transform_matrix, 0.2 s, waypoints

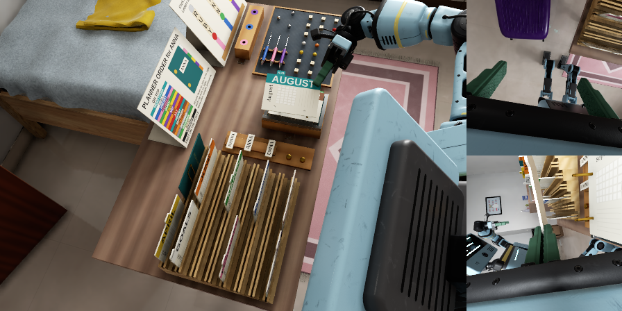R 391 -502 173, 32 93 -17, 10 -21 -97, 2. L 370 225 388, 0 0 -100, 0 -100 0, 110. Base. Camera 356 151 1036, 20 -40 -89, -95 -29 -9
right matrix: 0.943 0.104 0.317 0.391 -0.290 -0.215 0.933 -0.502 0.165 -0.971 -0.172 0.173; gripper: 0.002
left matrix: 1.000 0.002 0.001 0.370 0.002 -1.000 -0.002 0.225 0.001 0.002 -1.000 0.388; gripper: 0.110
base: 0.000 0.000 0.000

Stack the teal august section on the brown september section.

right matrix: 0.926 0.021 0.378 0.379 -0.371 -0.148 0.917 -0.531 0.075 -0.989 -0.129 0.153; gripper: 0.000
left matrix: 1.000 0.002 0.001 0.370 0.002 -1.000 -0.001 0.225 0.001 0.001 -1.000 0.389
